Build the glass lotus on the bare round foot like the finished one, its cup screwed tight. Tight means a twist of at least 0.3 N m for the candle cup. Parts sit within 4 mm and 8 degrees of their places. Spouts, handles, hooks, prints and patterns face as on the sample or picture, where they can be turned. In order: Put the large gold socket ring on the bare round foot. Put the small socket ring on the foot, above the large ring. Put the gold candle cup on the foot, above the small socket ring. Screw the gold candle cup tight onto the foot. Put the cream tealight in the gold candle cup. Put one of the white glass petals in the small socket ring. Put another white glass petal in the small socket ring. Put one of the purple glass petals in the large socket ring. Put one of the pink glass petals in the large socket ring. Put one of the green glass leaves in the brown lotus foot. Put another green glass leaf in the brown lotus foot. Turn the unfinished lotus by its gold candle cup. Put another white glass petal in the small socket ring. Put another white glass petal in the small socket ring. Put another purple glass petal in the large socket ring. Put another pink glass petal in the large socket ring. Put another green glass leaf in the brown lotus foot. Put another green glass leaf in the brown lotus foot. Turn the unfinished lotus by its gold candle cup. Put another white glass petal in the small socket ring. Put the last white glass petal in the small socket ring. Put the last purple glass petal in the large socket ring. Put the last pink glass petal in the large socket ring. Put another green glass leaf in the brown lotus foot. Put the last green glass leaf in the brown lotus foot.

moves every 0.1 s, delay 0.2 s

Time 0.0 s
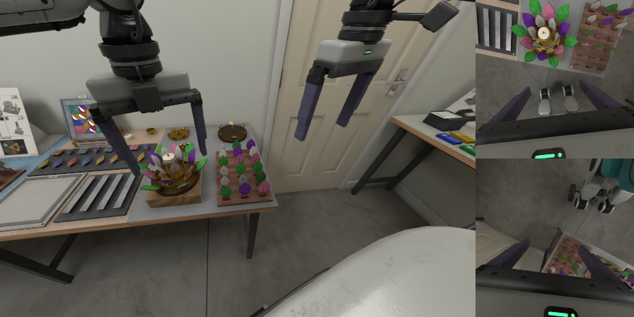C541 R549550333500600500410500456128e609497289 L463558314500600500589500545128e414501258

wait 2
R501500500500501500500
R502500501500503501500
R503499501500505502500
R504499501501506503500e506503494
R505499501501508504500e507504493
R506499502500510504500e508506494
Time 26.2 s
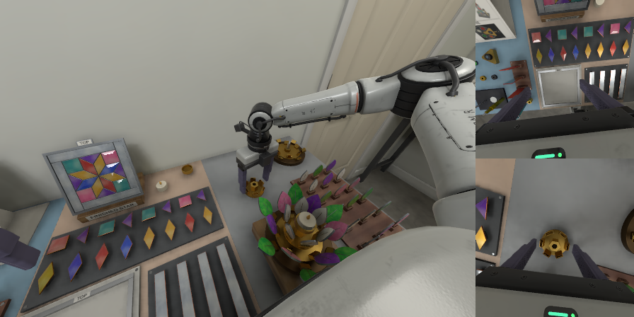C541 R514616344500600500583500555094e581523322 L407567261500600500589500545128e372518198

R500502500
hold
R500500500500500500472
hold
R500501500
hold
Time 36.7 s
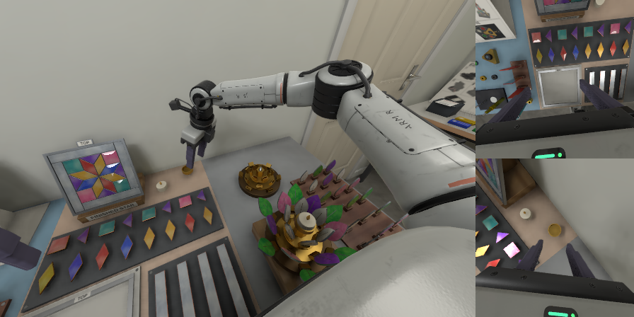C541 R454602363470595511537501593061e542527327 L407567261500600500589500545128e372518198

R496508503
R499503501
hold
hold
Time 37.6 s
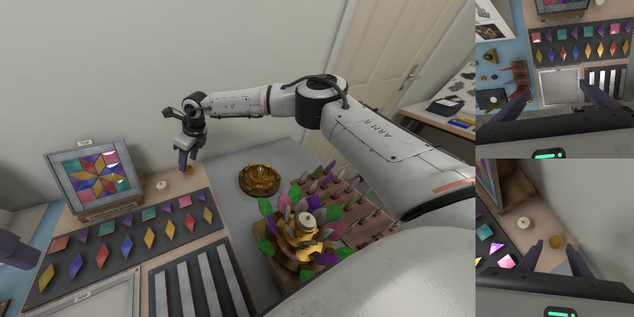C541 R449608364468594512536500593061e538530326 L407567261500600500589500545128e372518198

R494520503
R494517502
R496512502
R498506501
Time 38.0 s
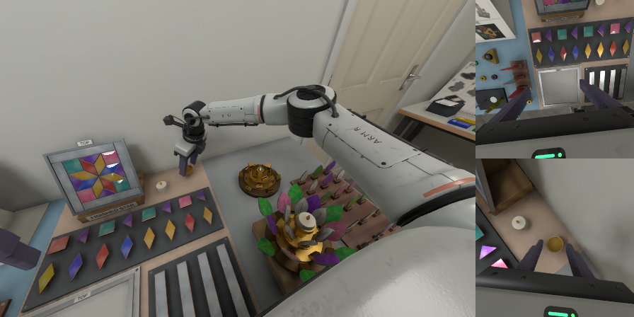C541 R447616365468594512536500593061e534535326 L407567261500600500589500545128e372518198

hold
hold
R500500501500500500470
hold
hold
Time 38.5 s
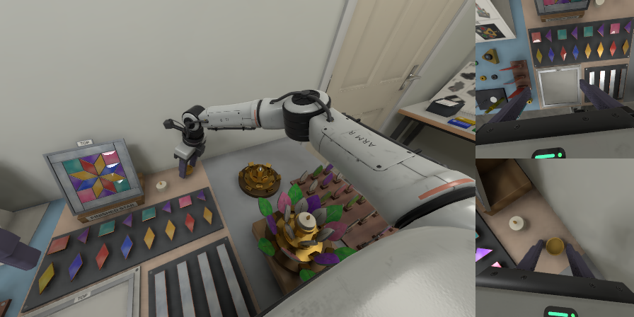C541 R446617366468594512536500593061e534536326 L407567261500600500589500545128e372518198

hold
hold
hold
hold
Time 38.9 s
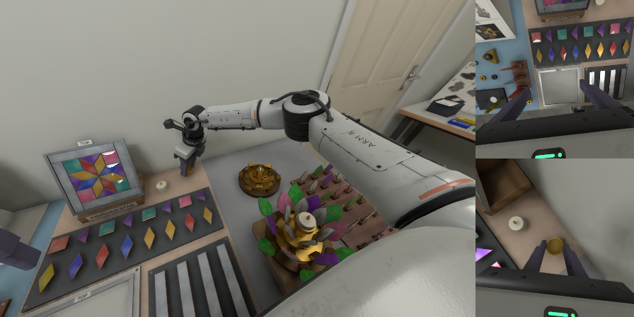C541 R446617366468594512536500593044e534536326 L407567261500600500589500545128e372518198

hold
R503493499
R508485498
R517478496500498500500
R528476494500494500500
R539477493500488500500
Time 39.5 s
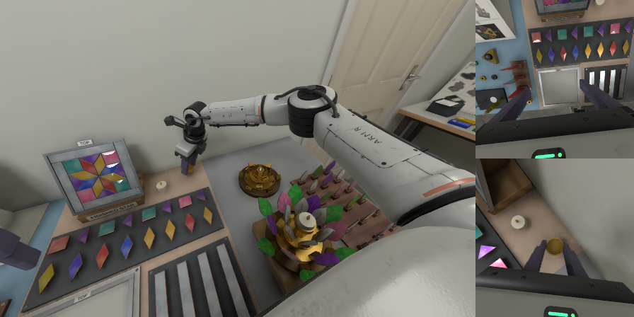C541 R450612365468594512535500594044e539533327 L407567261500600500589500545128e372518198

R547478492499484500500e550487502
R550479491499482500500
R551481491499481500500
R552483491499481500500
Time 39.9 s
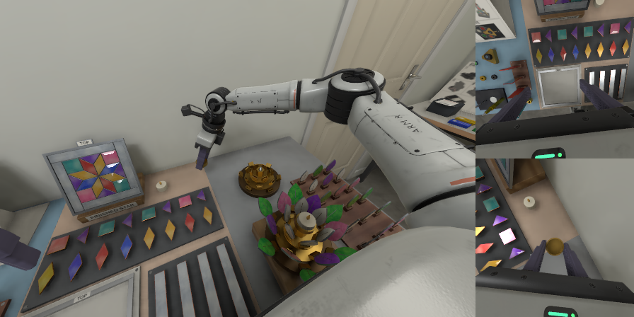C541 R469602362466594505514499599044e560527328 L407567261500600500589500545128e372518198

R553485491499481499500
R553486492499481499500
R554486492499481499500
R554489491500481500500
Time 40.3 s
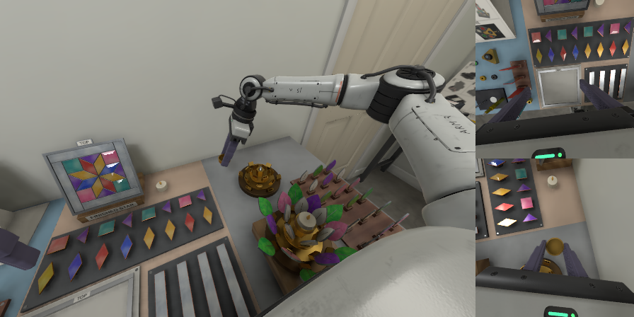C541 R492595358466594496486500599044e580527324 L407566261500600500589500545128e372518198

R552492492500483500500e534502484
R544498493499487499500e526501486
R534503495499492499500
R521509497499496499500
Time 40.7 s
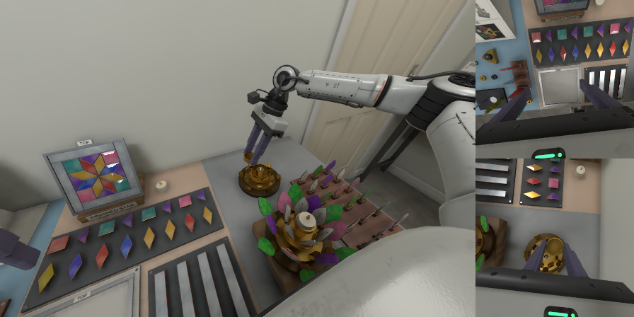C541 R513592355468594488463500593044e595528317 L407567261500600500589500545128e371518198

R510511499
R504508500
hold
hold
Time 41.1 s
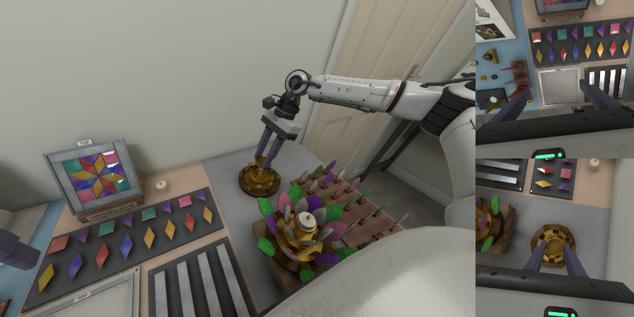C541 R520596354469594486460501592044e598530315 L407567261500600500589500545128e372518198

hold
R499500500
R499501500501500501500
R499502500
R500503500
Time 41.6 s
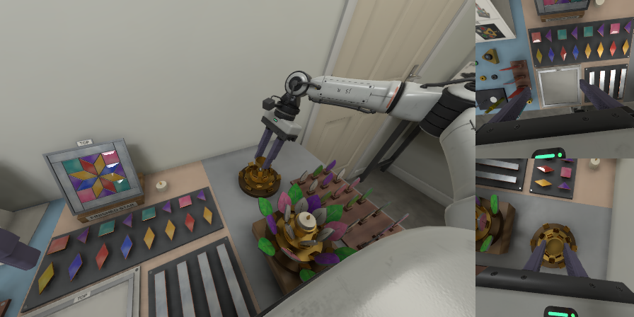C541 R519596354469594486460500592044e598530315 L407567261500600500589500545128e372518198

R500504500
R500505500
R500505500
R500504500
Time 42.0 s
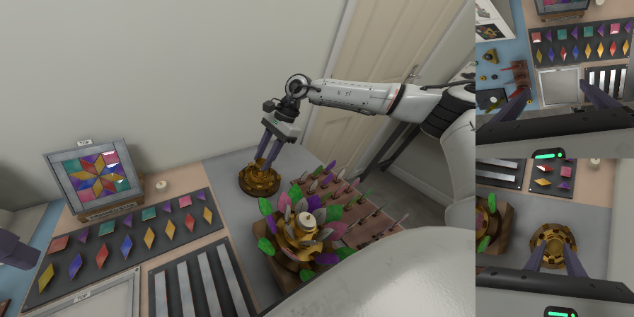C541 R519598354468594487460500592044e598531315 L407567261500600500589500545128e372518198

R500505500
hold
hold
hold
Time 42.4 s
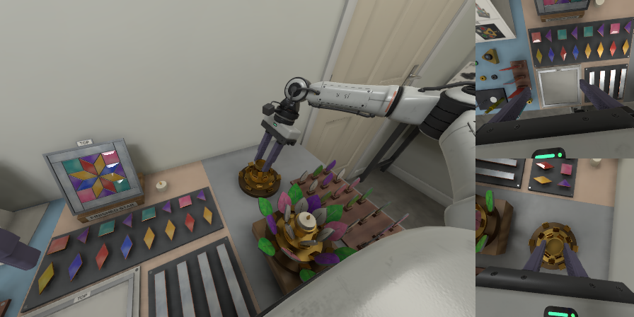C541 R520599354469594487460500592044e598531315 L407567261500600500589500545128e372518198

hold
R499499500500500500513
hold
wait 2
R501499500
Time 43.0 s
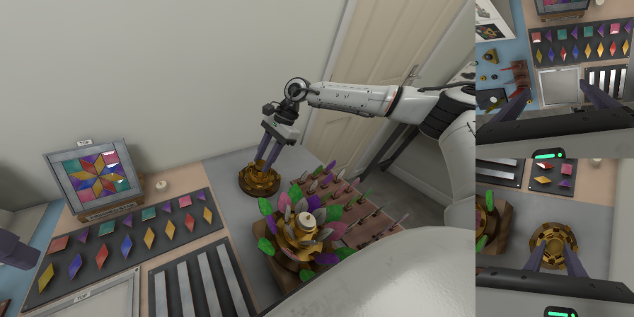C541 R519599354469594487460500592057e598531315 L407567261500600500589500545128e372518198

R501493500
R500487500
R500486500501500498500
R501488500503500494497
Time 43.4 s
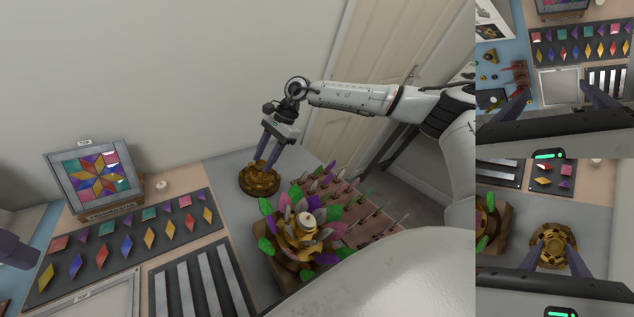C541 R519597354469594487460500592057e598530315 L407567261500600500589500545128e372518198

R501492500505500489500
R501494501506500485500
R501496500506500483500e478484510
R501497500506500484500e477483509
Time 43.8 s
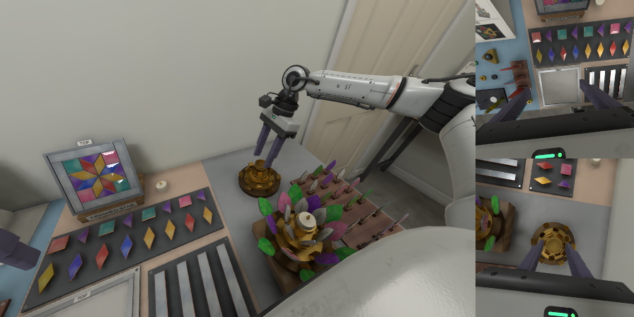C541 R520592354480598492460499592054e594526317 L407567261500600500589500545128e372518198

R501501501505500489500
R500505500503500495500
R500504500501500498500
R500502500
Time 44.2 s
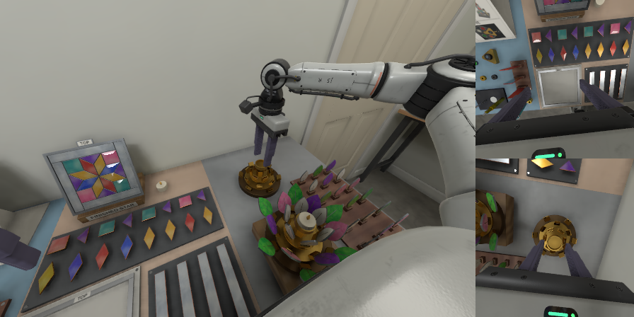C541 R520592354499600500460500592054e587522320 L407567261500600500589500545128e372518198

hold
hold
R500508500
R500515499
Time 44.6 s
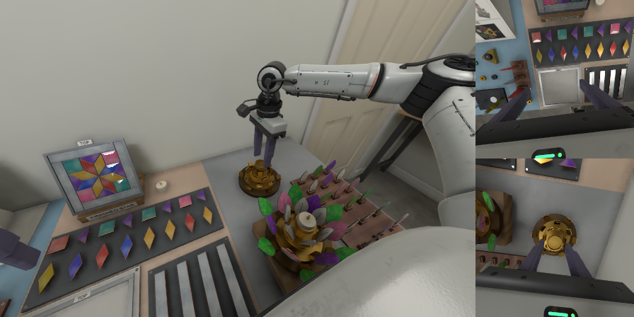C541 R520593354500600500460500592054e587522320 L407567261500600500589500545128e372518198

R501517499
R500514500
R500509500
hold
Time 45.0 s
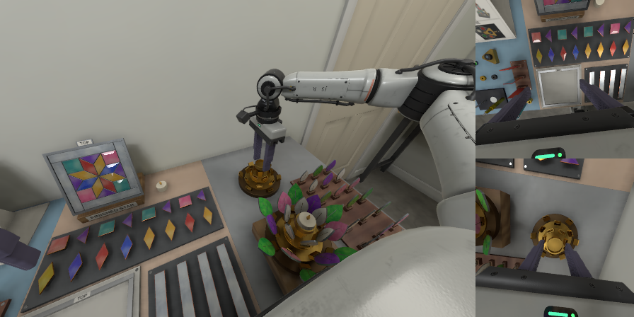C541 R520599354500600500460500592054e587524321 L407567261500600500589500545128e372518198

hold
R500500500499500500477
hold
hold
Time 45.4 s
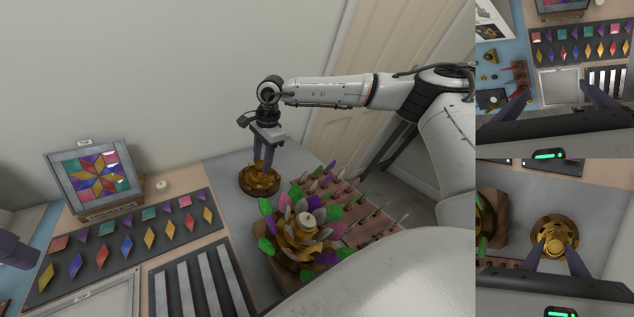C541 R520600354500600500460500592054e587525321 L407567261500600500589500545128e372518198

hold
R500500500
hold
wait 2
R500500500500523500500
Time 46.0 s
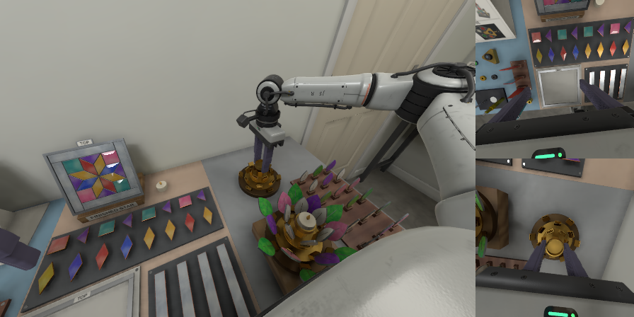C541 R520600354500600499460501592044e586525321 L407567261500600500589500545128e372518198

R500500500500546500500
R500500500500554500500
R500500500500555500500e500495499
R500500500500555500500
